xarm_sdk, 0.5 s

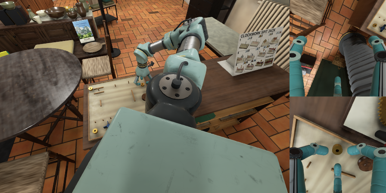R 252 -622 46, 0 0 -100, -53 85 0, 46, tips 0 -31 133, 27 16 133, -27 15 134. L 488 56 375, 0 0 -100, 0 -100 0, 142, tips 0 82 147, 71 -41 147, -71 -41 147. Base. Head -71 53. Camera 49 -73 658, 19 -57 -80, -95 -33 0
right.set_servo_cartesian([252.0, -621.7, 46.1, -179.8, -0.2, -147.8])
right.set_gripper_position(276)
right.move_thumb(0.0, -30.7, 133.3)
right.move_index(27.0, 15.7, 133.4)
right.move_middle(-27.1, 15.5, 133.7)
left.set_servo_cartesian([487.7, 56.2, 374.6, -179.9, 0.1, 0.1])
left.set_gripper_position(850)
left.move_thumb(0.0, 82.0, 146.6)
left.move_index(71.1, -41.0, 146.5)
left.move_middle(-71.1, -41.1, 146.5)
base.move(0.0, 0.0, 0.0)
head.move(-71.0, 53.0)

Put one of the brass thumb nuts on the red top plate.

right.set_servo_cartesian([253.2, -621.8, 16.0, -179.8, -0.2, -147.8])
right.set_gripper_position(245)
right.move_thumb(0.0, -29.3, 133.2)
right.move_index(23.2, 13.1, 132.2)
right.move_middle(-23.4, 13.9, 132.4)
left.set_servo_cartesian([487.4, 56.3, 374.8, -180.0, 0.0, 0.1])
